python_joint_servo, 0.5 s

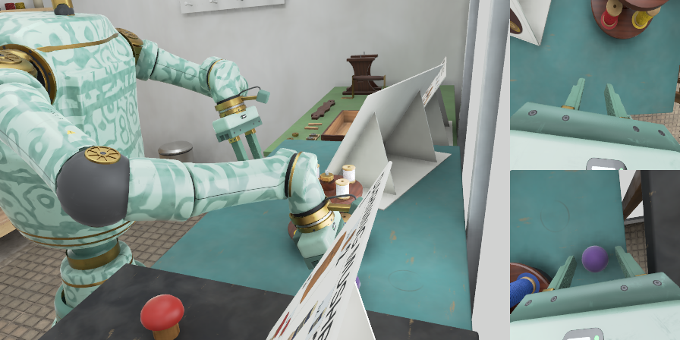R joints 75 41 -86 84 76 -78 -94, 604 -268 25, 37 -8 -93, -22 -97 -1, 72. L joints 68 25 -70 123 94 -121 -83, 423 38 132, 29 -17 -94, -50 -86 0, 37. Torso joints 307. Base. Camera 555 -850 472, -13 92 -37, 99 11 -9
right.servo_j([1.316, 0.721, -1.495, 1.472, 1.321, -1.362, -1.649])
right.gripper.move(0.072)
left.servo_j([1.190, 0.436, -1.229, 2.139, 1.641, -2.118, -1.452])
left.gripper.move(0.037)
torso.move(0.307)
base.move(0.000, 0.000, 0.000)

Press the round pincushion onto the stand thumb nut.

right.servo_j([1.317, 0.718, -1.495, 1.466, 1.323, -1.361, -1.653])
right.gripper.move(0.037)
